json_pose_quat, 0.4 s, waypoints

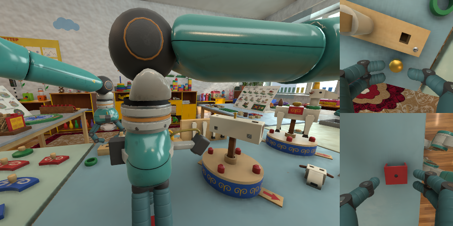R 334 54 56, 0 0 -100, -95 -33 0, 59, tips 0 -39 145, 12 37 146, -12 37 146. L 641 320 23, 0 -1 -100, -57 82 -1, 34, tips 0 26 129, 12 -25 131, -12 -25 131. Base. Head 6 12. Camera 193 10 250, 97 11 -21, 11 -99 0
{"right": {"position": [0.334, 0.054, 0.056], "rotation": [0.000, -0.815, 0.580, 0.000], "gripper": 0.059, "thumb": [0.000, -0.039, 0.145], "index": [0.012, 0.037, 0.146], "middle": [-0.012, 0.037, 0.146]}, "left": {"position": [0.641, 0.320, 0.023], "rotation": [0.000, 0.298, -0.955, 0.003], "gripper": 0.034, "thumb": [0.000, 0.026, 0.129], "index": [0.012, -0.025, 0.131], "middle": [-0.012, -0.025, 0.131]}, "base": [0.000, 0.000, 0.000], "head": [0.111, 0.209]}

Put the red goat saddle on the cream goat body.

{"right": {"position": [0.335, 0.055, 0.046], "index": [0.012, 0.038, 0.146], "middle": [-0.012, 0.038, 0.146]}, "left": {"position": [0.641, 0.320, 0.024], "thumb": [0.000, 0.027, 0.130], "middle": [-0.012, -0.025, 0.130]}}
